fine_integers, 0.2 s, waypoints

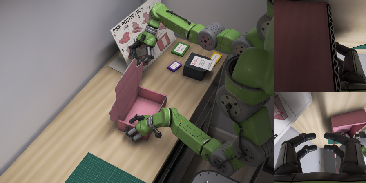R 638 -175 161, 9 64 -77, -99 15 1, 18, tips 18 -17 130, 18 17 130, -18 17 130, -18 -17 130. L 513 123 27, 71 10 -70, -12 99 2, 5, tips 18 11 128, 18 -10 127, -18 -9 127, -18 12 128. Base. Camera 24 890 1287, 34 -58 -74, -87 -50 0
63813,-17532,16093,-16554,19382,6138,1799,1838,-1710,13042,1842,1689,13035,-1842,1699,13033,-1842,-1698,13043,51332,12295,2709,-1341,23442,867,496,1836,1140,12791,1842,-956,12709,-1842,-949,12741,-1842,1210,12792,0,0,0

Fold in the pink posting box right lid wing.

63692,-15852,15964,-15969,18796,6677,2140,1838,-1893,13043,1842,1924,13034,-1842,1933,13031,-1842,-1931,13041,51192,12778,1477,-1321,23371,907,8,1840,-287,11859,1842,1083,11359,-1842,1145,11316,-1842,-1096,11267,3,2,1
